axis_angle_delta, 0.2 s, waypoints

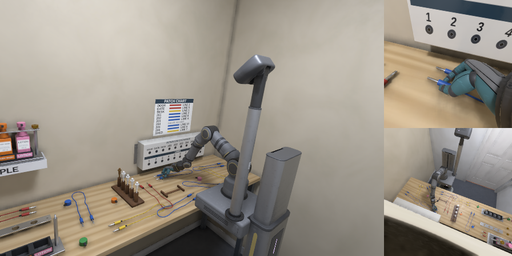R 590 99 12, 9 58 -81, 99 -14 0, 2, tips 14 28 104, 13 50 105, 6 37 58. Base. Camera -522 953 777, 69 -67 -26, -67 -73 11

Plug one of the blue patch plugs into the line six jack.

position: 0.0 0.0 -0.1; gripper: 0.1; thumb: 0.0 1.0 -0.3; index: 0.1 -1.0 -0.3; middle: 0.0 0.0 -0.3
base: 0.0 0.0 0.0
